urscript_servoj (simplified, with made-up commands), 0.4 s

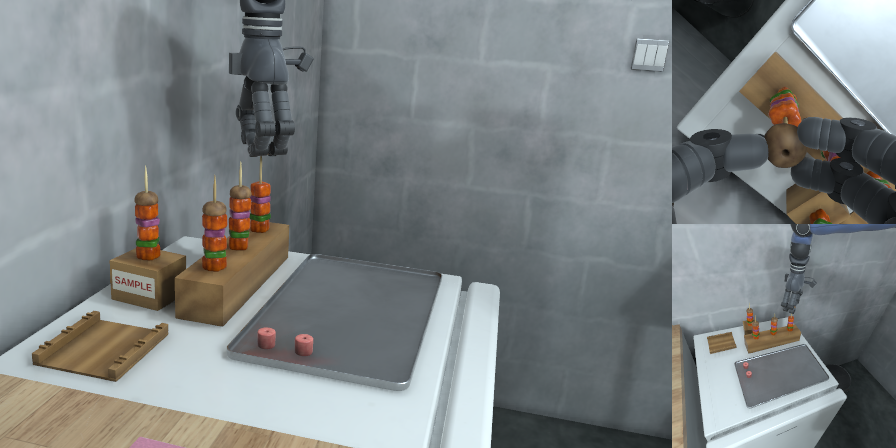R joints 116 38 -123 91 -74 19 18, 843 -318 194, 0 0 -100, -53 85 0, 16, tips 0 -21 158, 15 18 160, -15 16 160. Torso joints 712. Base. Camera 625 708 419, 8 -95 -31, -99 -11 6
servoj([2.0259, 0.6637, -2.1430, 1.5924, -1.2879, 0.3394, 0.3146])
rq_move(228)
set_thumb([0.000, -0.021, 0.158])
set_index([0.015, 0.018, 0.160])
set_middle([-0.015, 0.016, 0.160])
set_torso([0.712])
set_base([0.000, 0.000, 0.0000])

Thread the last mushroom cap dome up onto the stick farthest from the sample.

servoj([2.0241, 0.6649, -2.1431, 1.5943, -1.2847, 0.3369, 0.3158])
rq_move(252)
set_thumb([0.000, -0.017, 0.156])
set_index([0.015, 0.013, 0.158])
set_middle([-0.015, 0.013, 0.159])
